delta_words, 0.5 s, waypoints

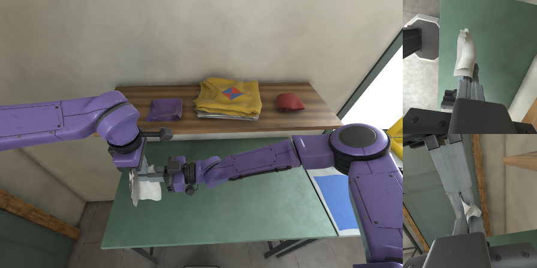R -171 469 259, -100 3 -3, -3 0 100, 7. L -165 429 258, 0 100 6, -3 -6 100, 2. Base. Head 0 48. Camera 752, 0 74 67, 100 0 0

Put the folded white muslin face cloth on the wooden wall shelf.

L up 9 near 3 open 12 B500500500
